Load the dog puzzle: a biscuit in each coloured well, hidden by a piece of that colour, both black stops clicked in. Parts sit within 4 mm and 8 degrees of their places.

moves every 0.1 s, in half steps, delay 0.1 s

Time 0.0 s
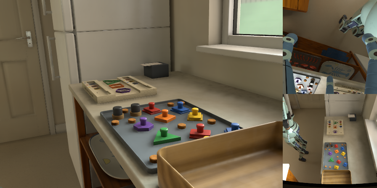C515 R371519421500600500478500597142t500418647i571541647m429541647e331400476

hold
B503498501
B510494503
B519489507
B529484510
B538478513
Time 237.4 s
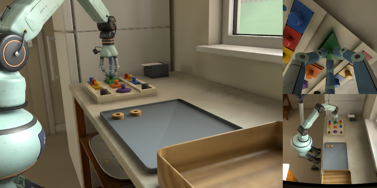C515 R459563591500600500588500547016t500486647i514508646m485509647e432458521

R501510498
R500514500
R500516500i490495494
Rt500510495i488494493m512491493
R501512498t500511495i486493493m513490493
Ri486493493m514490493
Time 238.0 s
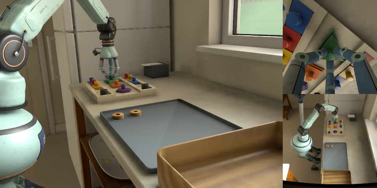C515 R459565591500600500588500547015t500485647i514508646m486508646e432459521

hold
R501510498
R501504498
R501498498
R501492498
R501486498
R500490500t500510496i488495494m512491493
Rt500508496i491496495m511492494
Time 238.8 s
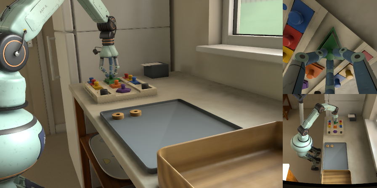C515 R459563591500600500588500547015t500485647i514508646m485509647e432458520

hold
hold
R501502503500502500500
R500504504
R501510503
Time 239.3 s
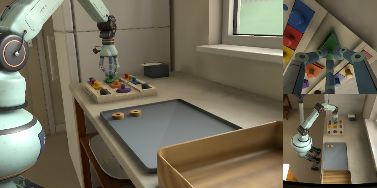C515 R459563591500600500589500546016t500485647i514508646m485508647e432458521

R500512500
R500512500
R500514500
Rt500511496i488494494m512492494
Rt500512495i487493493m513492493
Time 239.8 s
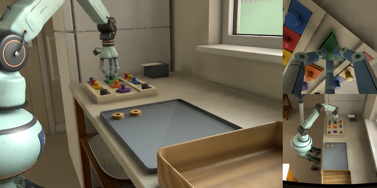C515 R459565592500600500589500546016t500485647i514508646m486508646e432459521

Ri486493493m514491493
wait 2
R501504498
R501496498
R500490500
R500486500
Rt500510495i489494494m513492493
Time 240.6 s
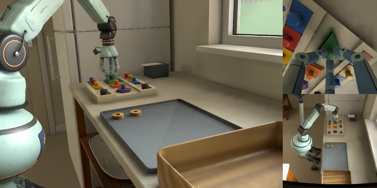C515 R459563592500600500589500546015t500486647i514508646m485509647e432458521

R500496500t500508496i491495495m511493494
hold
hold
R500506500
R498514499
R499518497
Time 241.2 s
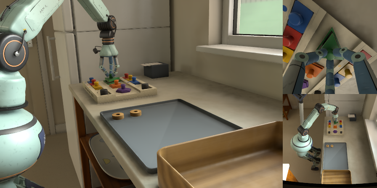C515 R459563592500600500589500546016t500485647i514508646m485509647e432459521

R501516498
R501512498t500509496i489494494
Rt500511496i487494494m511493495
Rt500512495i486493493m512492494
Ri485493492m513491493
R501508498
R501502498
R501496498
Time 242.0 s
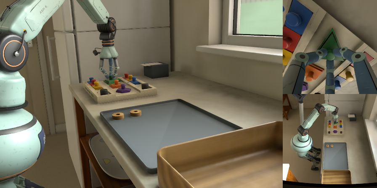C515 R459565592500600500589500546015t500485647i515508646m486508646e432459521

R501490498
R500486500
R500488500t500510496i488493494m512492494
Rt500508496i490494495m510493495
R500500500
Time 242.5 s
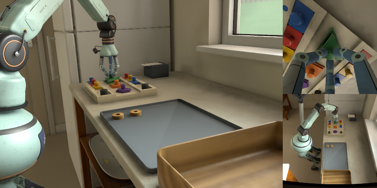C515 R459562591500600500589500546016t500486647i514508646m485509647e432458520

hold
hold
R497504501500498500500
R497508503500496500500
R497510503
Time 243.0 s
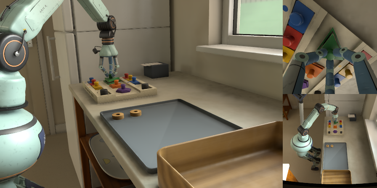C515 R459563592500600500588500548016t500485647i514508646m485509647e432458521

R499512502
R500514500
R501512498
R501508498
hold
